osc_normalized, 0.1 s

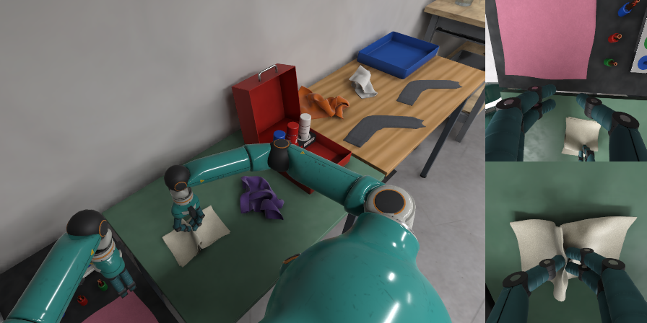R 529 36 53, -1 -2 -100, -4 -100 2, 0, tips 0 -10 143, 12 8 144, -12 5 145. L 451 294 161, -1 0 -100, 100 0 -1, 28, tips 0 23 146, 12 -22 147, -12 -22 147. Base. Camera -43 319 948, 53 -48 -70, -69 -73 -2

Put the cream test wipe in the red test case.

[0.001, 0.002, 0.067, 0.000, 0.000, 0.000, 1.00, 0.000, 0.000, 0.000, 0.000, 0.000, 0.000, 0.000, 0.000, 0.000, 0.000, 0.000, 0.000, 0.000, 0.000, 0.000, 0.55, 0.000, 0.000, 0.000, 0.000, 0.000, 0.000, 0.000, 0.000, 0.000, 0.000, 0.000, 0.000]
